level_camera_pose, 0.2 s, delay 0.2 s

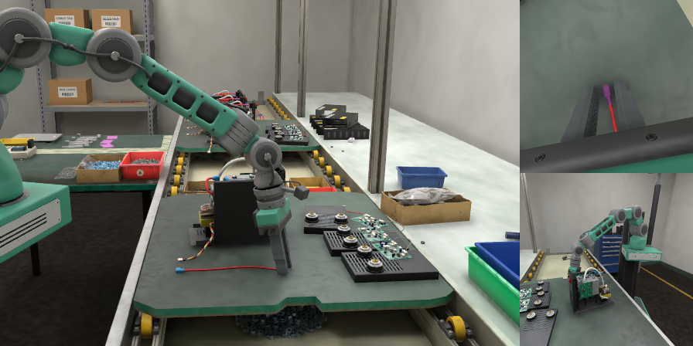R 60 527 1152, 20 98 -6, -29 0 -96, 22. Camera 646, 0 26 97, 100 -1 0
R515632538520598494471500404022

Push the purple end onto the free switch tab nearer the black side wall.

R515632538520598494471500404000
